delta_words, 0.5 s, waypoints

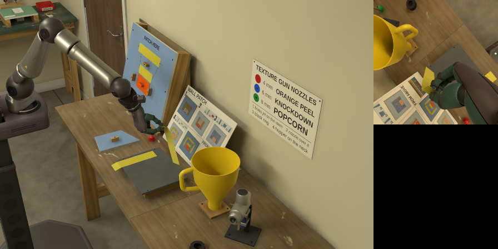R -102 1027 1631, 77 46 44, -20 83 -53, 0, tips 15 41 124, 23 52 125, 6 51 125, -10 43 56, -22 42 51. Base. Camera 1334, 0 53 85, 100 -1 0

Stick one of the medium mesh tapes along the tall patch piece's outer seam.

R left 10 up 64 away 126 tipnear 30 ccw 17 tipright 4t500512496i499494498m499493496r500500500l500500500 B500500500
